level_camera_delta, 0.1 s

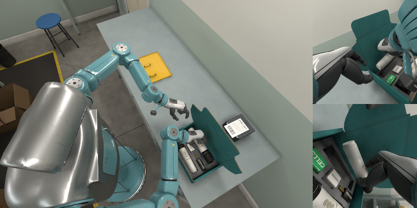R 206 829 194, 42 80 -42, 86 -22 46, 19, tips 16 23 124, 15 69 125, 7 45 62. L 110 779 331, 31 89 -34, -95 29 -11, 21, tips 15 -22 124, 15 -72 125, 7 -43 74. Base. Camera 939, -3 88 47, 100 3 0

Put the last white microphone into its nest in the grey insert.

R505525501500501501485t501522494i503480494m500500500 L500500500500500500499t500500500i499499500m500500500 B500500500
